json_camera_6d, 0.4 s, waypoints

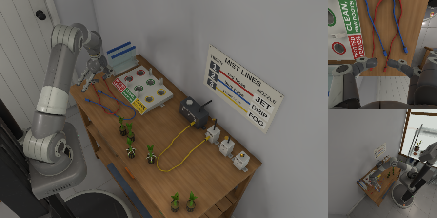R -367 -169 1624, 0 64 77, -82 43 -37, 23, tips 0 -24 158, 30 123 159, 0 22 160, -30 125 157. Camera 1258, 0 -64 -77
{"arm": {"position": [-0.367, -0.169, 1.624], "rotation": [0.566, 0.633, -0.529, -0.825, 0.432, -0.365], "gripper": 0.023, "thumb": [0.000, -0.024, 0.158], "index": [0.030, 0.123, 0.159], "middle": [0.000, 0.022, 0.160], "ring": [-0.030, 0.125, 0.157]}}

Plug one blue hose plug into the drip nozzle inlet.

{"arm": {"position": [-0.380, -0.173, 1.628], "rotation": [0.589, 0.620, -0.519, -0.808, 0.450, -0.380], "gripper": 0.023, "thumb": [0.000, -0.024, 0.158], "index": [0.030, 0.125, 0.157], "middle": [0.000, 0.022, 0.160], "ring": [-0.030, 0.125, 0.157]}}
